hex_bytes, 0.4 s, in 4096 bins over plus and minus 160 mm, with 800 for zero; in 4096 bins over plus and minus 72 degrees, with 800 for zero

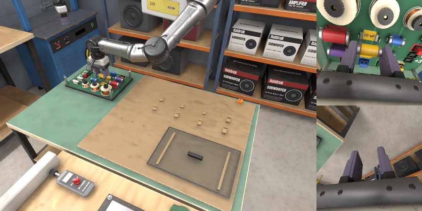R -594 516 1399, 0 100 -1, -51 1 86, 32. L -312 658 1022, 0 100 0, -91 0 42, 45. Base. Camera 744, 0 66 75, 100 0 0

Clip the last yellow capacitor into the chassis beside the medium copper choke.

800800800800800800A977FB7EB84E793803800A11800800800
